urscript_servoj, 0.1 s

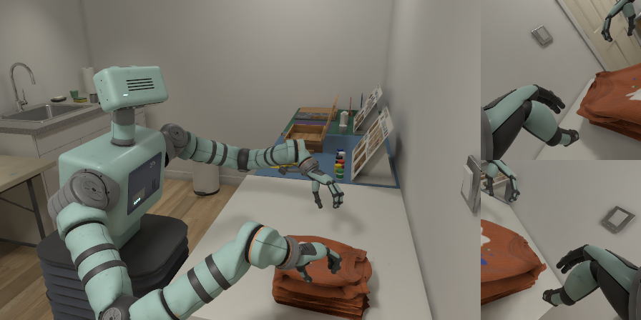R joints 53 45 -16 95 81 -71 25, 638 -180 173, 24 30 -92, 81 45 36, 42, tips 13 12 105, 18 66 105, 4 67 105. L joints 57 48 -25 96 77 -66 33, 637 146 173, 24 -29 -92, -82 45 -36, 42, tips 13 -12 104, 17 -66 105, 3 -66 105. Torso joints 196. Base. Camera 662 -855 690, -26 90 -35, 96 27 -3
servoj([0.9184, 0.7911, -0.2776, 1.6561, 1.4182, -1.2369, 0.4438]) # right
rq_move(121) # right
set_thumb([0.013, 0.012, 0.105]) # right
set_index([0.018, 0.066, 0.105]) # right
set_middle([0.004, 0.067, 0.105]) # right
servoj([0.9972, 0.8317, -0.4443, 1.6822, 1.3485, -1.1475, 0.5733]) # left
rq_move(122) # left
set_thumb([0.013, -0.012, 0.104]) # left
set_index([0.017, -0.066, 0.105]) # left
set_middle([0.003, -0.066, 0.105]) # left
set_torso([0.196])
set_base([0.000, 0.000, 0.0000])

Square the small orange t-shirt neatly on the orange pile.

servoj([0.8701, 0.7618, -0.2356, 1.5977, 1.5133, -1.1352, 0.1520]) # right
rq_move(122) # right
set_index([0.018, 0.067, 0.105]) # right
servoj([0.9365, 0.8149, -0.4068, 1.6290, 1.4381, -1.0036, 0.2671]) # left
rq_move(121) # left
set_index([0.017, -0.067, 0.105]) # left
set_middle([0.003, -0.067, 0.105]) # left
set_base([0.000, 0.000, -0.0001])
